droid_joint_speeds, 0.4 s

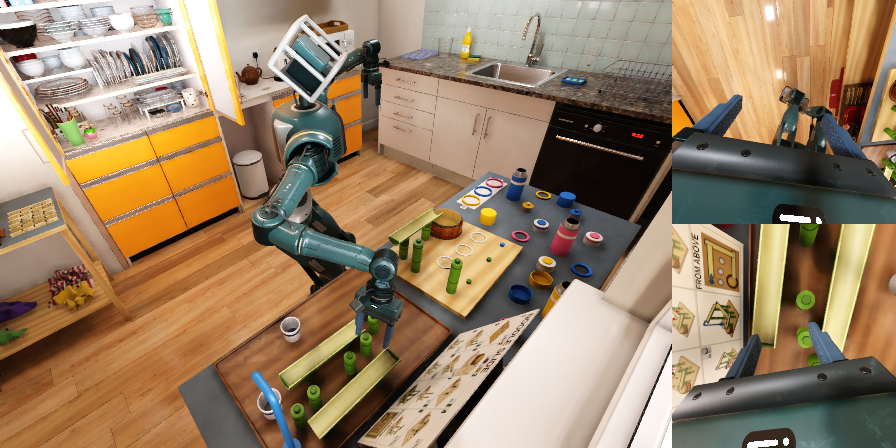R joints 96 112 -105 92 -110 85 -75, 189 -695 139, -16 -25 -95, -84 55 -1, 66. L joints 146 80 -110 119 -63 116 -116, 302 359 388, 1 0 -100, 34 -94 1, 110. Torso joints 364. Base. Camera 131 -1189 896, -2 79 -62, 100 -3 -6

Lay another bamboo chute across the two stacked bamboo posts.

[-0.02, -0.21, -0.25, -1.02, 0.37, -0.31, -0.20, 0.40, 0.00, 0.00, 0.00, 0.00, 0.00, 0.00, 0.00, 0.00, 0.000, 0.000, 0.000, 0.000]
